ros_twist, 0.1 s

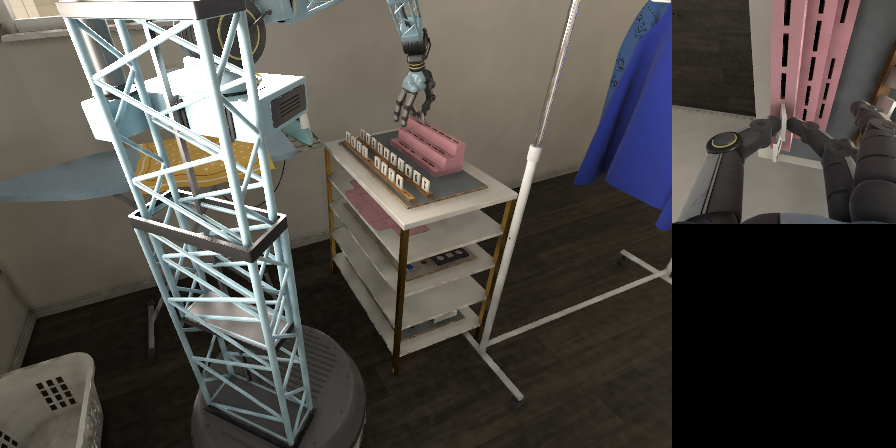R 954 -193 167, 16 -10 -98, -72 67 -18, 5, tips 0 -15 176, 30 95 176, 0 12 178, -30 94 176. Base. Camera -604 -570 709, 73 37 -57, 43 -90 -4

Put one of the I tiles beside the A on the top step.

twist: {linear: {x: 0.001, y: 0.005, z: -0.001}, angular: {x: 0.00, y: 0.00, z: 0.00}}
gripper: {position: 0.007}
thumb: {thumb_x: 0.000, thumb_y: 0.000, thumb_z: 0.000}
index: {index_x: 0.000, index_y: 0.020, index_z: -0.010}
middle: {middle_x: 0.000, middle_y: 0.000, middle_z: 0.000}
ring: {ring_x: 0.000, ring_y: 0.020, ring_z: -0.010}
cmd_vel: {linear: {x: 0.000, y: 0.000}, angular: {z: 0.00}}
